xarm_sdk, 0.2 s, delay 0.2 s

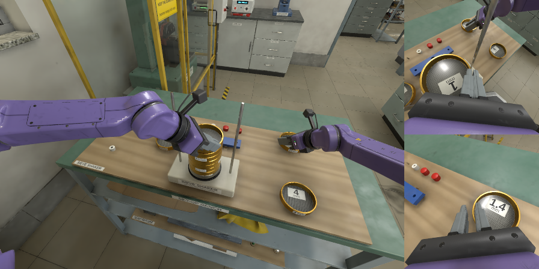R 698 -222 907, 59 39 -71, 55 -84 0, 20. L 471 42 1068, 39 -59 -71, -84 -54 0, 2. Base. Camera 131 14 1434, 71 12 -69, 17 -99 0
right.set_servo_cartesian([697.5, -222.4, 906.6, 179.7, -45.0, 33.3])
right.set_gripper_position(179)
left.set_servo_cartesian([471.3, 41.5, 1068.2, -179.8, -45.1, -57.2])
left.set_gripper_position(22)
base.move(0.0, 0.0, 0.0)

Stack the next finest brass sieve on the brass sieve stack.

right.set_servo_cartesian([697.7, -222.5, 892.4, 179.7, -45.1, 33.4])
left.set_servo_cartesian([471.4, 41.5, 1063.1, -179.6, -45.1, -57.2])
left.set_gripper_position(0)
